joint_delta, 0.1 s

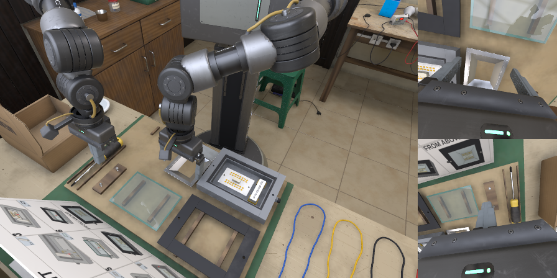R joints 100 22 -113 80 -70 5 -17, 627 -224 127, 13 -4 -99, -25 -97 0, 0. L joints 93 -8 -114 73 -66 7 -24, 538 -32 59, 5 -1 -100, -29 -96 0, 110. Torso joints 715. Base. Camera 938 155 651, -65 -18 -74, -29 96 3

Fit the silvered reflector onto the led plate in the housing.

L493498497496504495499500 B500500500
